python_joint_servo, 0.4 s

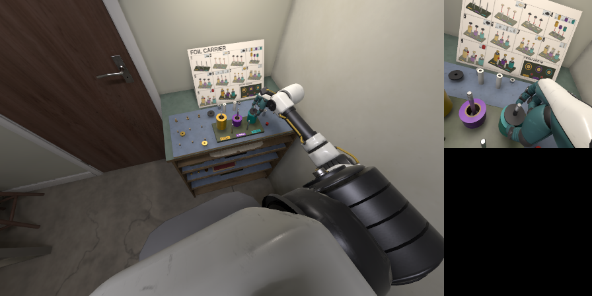R joints 5 45 99 45 -58 34, 498 -424 106, 13 35 -93, 94 -34 0, 25, tips 15 20 124, 15 75 125, 7 45 63, -10 43 56, -22 42 51. Torso joints 404. Base. Camera 58 -35 672, 47 -22 -86, -42 -91 0
arm.servo_j([0.082, 0.792, 1.733, 0.793, -1.016, 0.597])
arm.gripper.move(0.025)
arm.move_thumb(0.015, 0.020, 0.124)
arm.move_index(0.015, 0.075, 0.125)
arm.move_middle(0.007, 0.045, 0.063)
arm.move_ring(-0.010, 0.043, 0.056)
arm.move_little(-0.022, 0.042, 0.051)
torso.move(0.404)
base.move(0.000, 0.000, 0.000)

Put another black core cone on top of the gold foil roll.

arm.servo_j([0.167, 0.888, 1.794, 0.945, -1.126, 0.557])
arm.gripper.move(0.037)
arm.move_thumb(0.015, 0.011, 0.124)
arm.move_index(0.015, 0.083, 0.125)
arm.move_middle(0.007, 0.043, 0.070)
arm.move_ring(-0.010, 0.042, 0.061)
arm.move_little(-0.022, 0.041, 0.055)
